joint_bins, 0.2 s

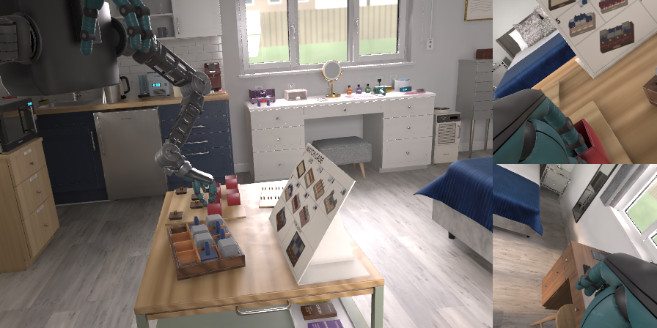R joints 77 67 -49 89 -108 83 -163, 598 -448 606, 0 0 -100, 100 0 0, 96, tips 15 -12 123, 21 106 124, 4 106 125, -13 107 122. L joints 30 52 -104 110 -16 -81 130, 294 251 56, 10 4 -99, -87 -48 -11, 0, tips 15 -39 125, 24 -53 126, 6 -53 126, -10 -40 65. Torso joints 568. Base. Camera 1032 -936 590, -42 87 -28, 91 41 -7

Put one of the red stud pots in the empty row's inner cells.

128 128 128 128 128 128 128 255 128 128 128 128 128 128 128 128 128 128 128 128 131 133 128 138 130 124 125 1 128 127 127 128 129 127 128 129 127 128 128 127 128 128 128 128
